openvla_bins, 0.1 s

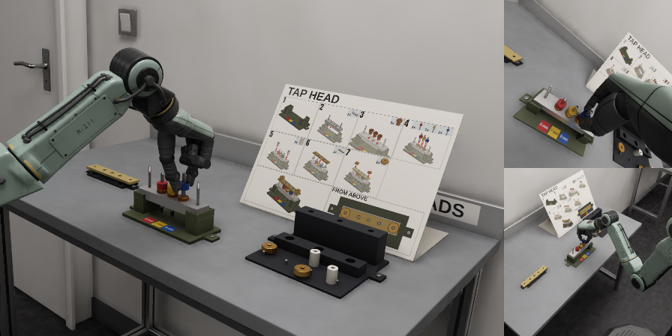R -136 25 1097, -2 94 33, 62 -25 75, 6, tips 20 39 149, 21 75 150, 8 54 76, -14 52 67. Camera 453, 6 -95 -29

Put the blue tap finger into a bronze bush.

128 130 129 128 128 128 0 128 128 128 128 128 128 128 128 128 128 128 128
